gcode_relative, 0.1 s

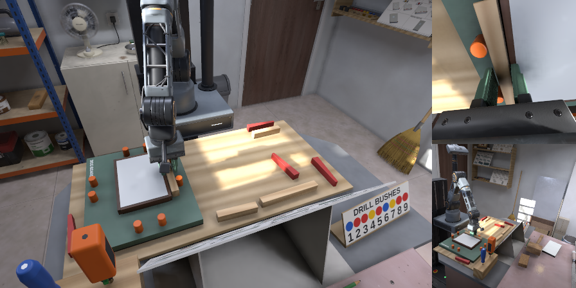R 403 -112 914, 0 0 -100, 0 -100 0, 24. Base. Camera 932 -168 1420, -72 28 -63, 35 94 1

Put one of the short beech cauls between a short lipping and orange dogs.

G91 G1 X0.1 Y0.1 Z4.4 A0.0 B0.0 C0.0 S34.3
